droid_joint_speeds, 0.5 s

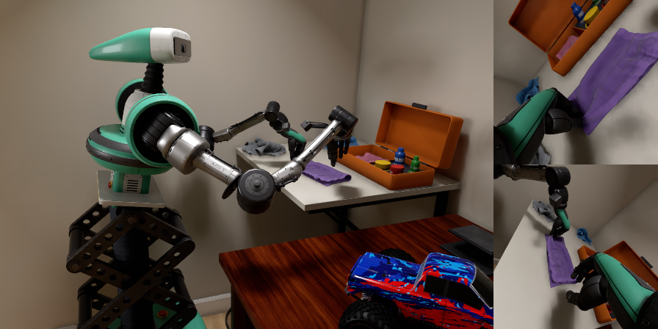R joints 62 41 -23 87 86 -80 -41, 606 -202 109, 17 20 -96, 42 87 26, 24, tips 15 27 125, 21 66 125, 4 67 125, -13 67 122, -27 69 109. L joints 62 16 -42 93 19 -95 33, 612 75 24, -1 13 -99, -100 8 2, 0, tips 15 -41 126, 22 -54 127, 3 -47 125, -12 -47 122, -27 -49 110. Torso joints 189. Base. Camera -102 -1298 498, 33 89 -31, 94 -35 1

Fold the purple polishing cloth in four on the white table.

[0.00, 0.00, 0.00, 0.00, 0.00, 0.00, 0.00, 0.75, 0.000, 0.000, 0.000, 0.000, 0.000, 0.000, 0.000, 0.000, 0.000, 0.000, 0.000, 0.000, 0.000, 0.000, 0.000, -0.02, 0.02, -0.01, 0.02, -0.05, 0.06, 0.02, 1.00, 0.000, 0.000, 0.000, 0.000, 0.000, 0.000, 0.000, 0.000, 0.000, 0.000, 0.000, 0.000, 0.000, 0.000, 0.000, 0.000, 0.000, 0.000, 0.000]
